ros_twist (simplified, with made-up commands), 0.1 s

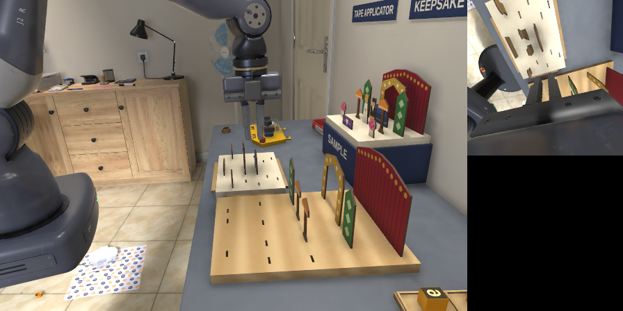R 522 -2 131, 0 -2 -100, 96 -29 0, 14. Base. Camera 312 -594 336, 25 89 -37, 95 -29 -7

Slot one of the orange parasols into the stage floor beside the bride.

twist: {linear: {x: 0.019, y: -0.215, z: 0.003}, angular: {x: 0.00, y: 0.00, z: 0.00}}
gripper: {position: 0.014}
cmd_vel: {linear: {x: 0.000, y: 0.000}, angular: {z: 0.00}}
